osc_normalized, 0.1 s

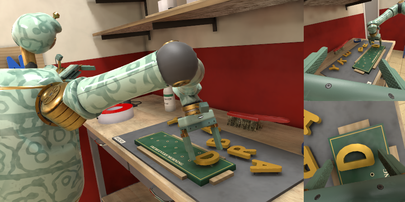R 408 -418 68, -9 -34 -94, -97 25 0, 97. L 359 187 309, 39 -92 -7, -86 -34 -37, 110. Base. Camera -179 -872 420, 64 74 -23, 73 -67 -12

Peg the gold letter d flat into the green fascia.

[-0.001, -0.003, -0.012, 0.000, 0.000, 0.000, -0.75, 0.000, 0.000, 0.000, 0.000, 0.000, 0.000, -1.00, 0.000, 0.000, 0.000]
